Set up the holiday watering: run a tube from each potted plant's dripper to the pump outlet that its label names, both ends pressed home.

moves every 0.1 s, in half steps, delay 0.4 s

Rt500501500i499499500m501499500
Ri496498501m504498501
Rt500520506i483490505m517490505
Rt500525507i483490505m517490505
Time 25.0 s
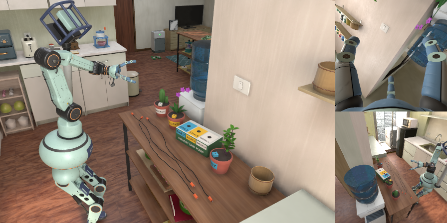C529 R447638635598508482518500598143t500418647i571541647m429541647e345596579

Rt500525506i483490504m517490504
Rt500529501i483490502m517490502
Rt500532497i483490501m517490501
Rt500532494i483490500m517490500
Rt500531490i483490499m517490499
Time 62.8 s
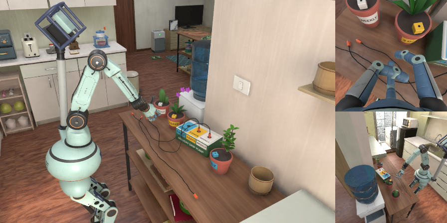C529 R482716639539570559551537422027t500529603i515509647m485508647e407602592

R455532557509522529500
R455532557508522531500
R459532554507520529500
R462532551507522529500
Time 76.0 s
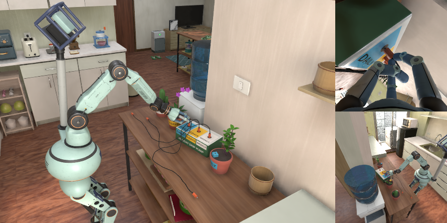C529 R539719619586551491552415508018t500528601i509509645m493506642e432621606

R504516501
R508504501
R510494498
R510488498
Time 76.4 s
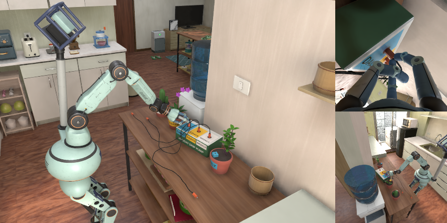C529 R538720620586551491551414508020t500528601i510510645m493508642e432622606

R506490499
R504492497t500500498m513498492
Ri487496493
Rt500500499i486497493m512501493
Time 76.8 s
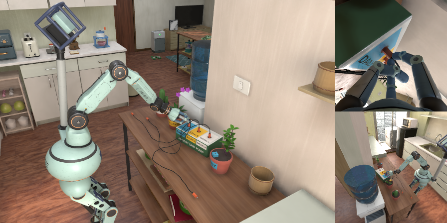C529 R539719620585552491552415508015t500527601i511504644m494502641e431621606

hold
Rt500500501i486497492m511502494
Rt500500502
hold
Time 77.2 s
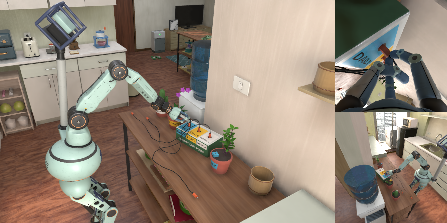C529 R541717619585553491553416508015t500528599i512498643m495496639e431621605

Rt500501502i504503499m491505505
Ri507504499m489506504
Rt500500498i507504499
Ri507505500m489507504
Ri502506503m494507504
Ri498505503m499506503
Ri495503503m502504502
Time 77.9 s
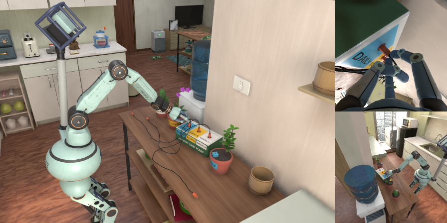C529 R540717619585552491553416508019t500528602i514500642m491499641e431620605

Rt500500501i496502502
hold
Rt500500502i499501501m501500500
Rt500500502
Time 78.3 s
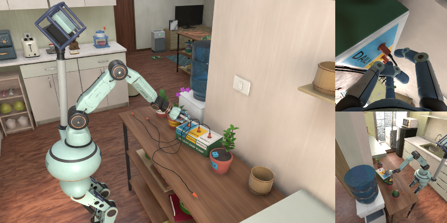C529 R540717619585553491553416508029t500528600i519506644m482507646e431620605

hold
hold
R478490502
R460482503
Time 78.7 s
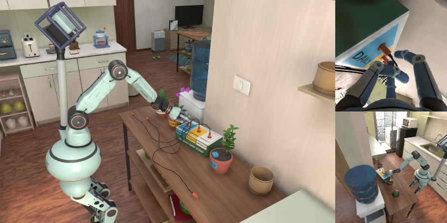C529 R540717619585553491553416508027t500528601i515508646m484508646e431620605

R462480501494496503500
R473486497487492506500
R478486490481490509500
R476480482476488512500
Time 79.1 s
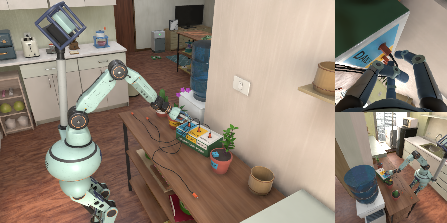C529 R539716619585553491553416508027t500528602i515509646m485508646e430619605

R473478472472486515500
R474478466470484515500
R477478459470484515500
R480482457470486515500
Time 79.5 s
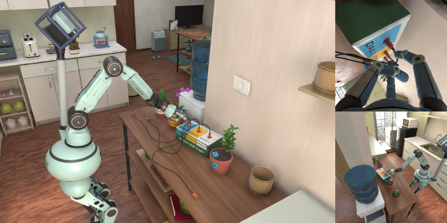C529 R532712619583555491556419518026t500528602i515509646m485508646e424614603

R482484454468484516500
R485486452468484516500
R487488450468484516500
R488490445468484516500
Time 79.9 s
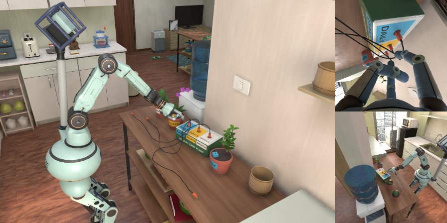C529 R527708613578561489560430538026t500528602i515509646m485508646e417609599

R491492441468484516500
R493496438466486516500
R495500436466486516500
R498502433468484516500
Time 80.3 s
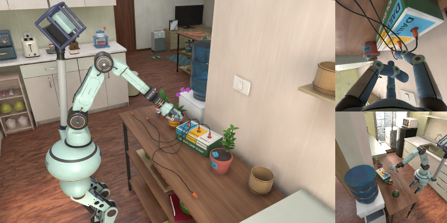C529 R522705601572567482561451562026t500528602i515509646m485508646e413605596

R502504429468484516500
R503508424468484516500
R506512420468484516500
R508514417468484516500
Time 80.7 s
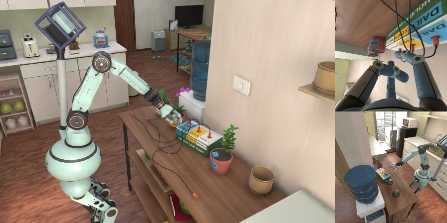C529 R521704587567570474557475578026t500528602i515509646m485508646e412604593

R511518415471486517500
R513522412471484517500
R516528408471484517500
R516532408471482519500
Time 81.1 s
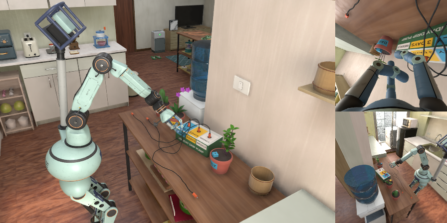C529 R521705571562571466548500588026t500528602i515509646m485508646e415605589

R518534409473482519500
R518536409473482519500
R521540411475482521500
R521542413476482523500
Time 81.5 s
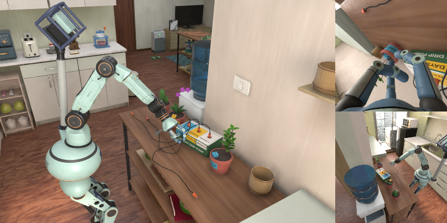C529 R524710551557570458535525590026t500528602i515509646m485508646e422609584

R520542417476482523500
R519544422476482523500
R517544426478482524500
R518544428478482526500
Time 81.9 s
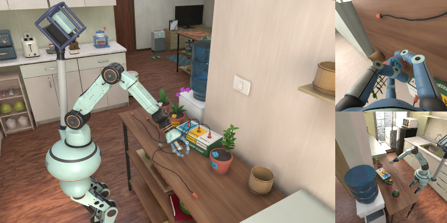C529 R528718531553570452517547587026t500528602i515509646m485508646e431617576

R517544434478482524500
R514544441480482524500
R511540449482482524500
R509536458483484521500
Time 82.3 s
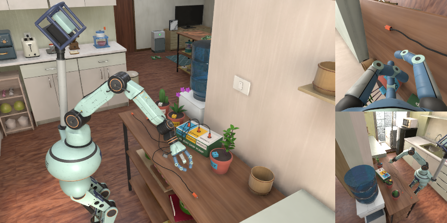C529 R531727515548570447498561579026t500528602i515509646m485508646e440627568

R507530472487488517500
R505524483490492512500
R503512493495496505500
R502504498
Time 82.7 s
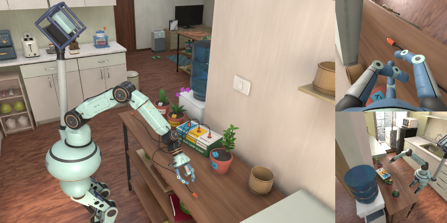C529 R535738500542570442473570566026t500528602i515509646m485508646e447637561

hold
hold
hold
R508510486
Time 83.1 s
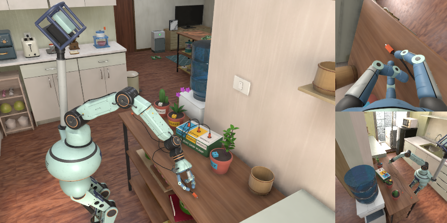C529 R536743495539570440462572559026t500528602i515509646m485508646e449643559

R514520475500498500500
R510524478
R504518489
R502510498
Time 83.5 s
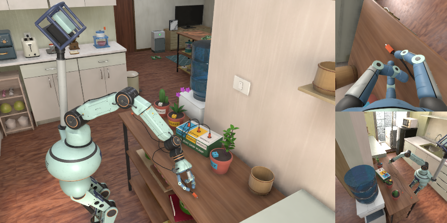C529 R536743495539570440462572559026t500528602i515509646m485508646e449643559

Rm500501501
R502506500i500503501m501503501
Ri500505502m500505502
Ri500507502m500507502
